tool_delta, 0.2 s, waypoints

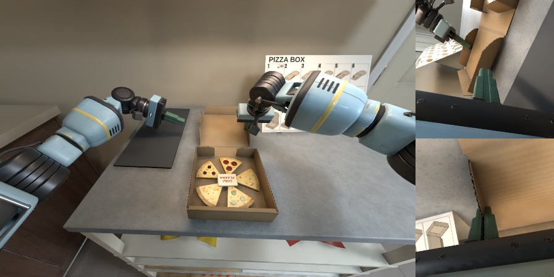R 157 320 469, 1 88 47, -100 -1 4, 2. L -102 292 465, 92 39 -4, -39 92 1, 0. Base. Head 3 39. Camera 363, 0 63 78, 100 0 0

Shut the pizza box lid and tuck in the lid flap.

R500500482500482500498 L495500509500500500501 B500500500 E500500
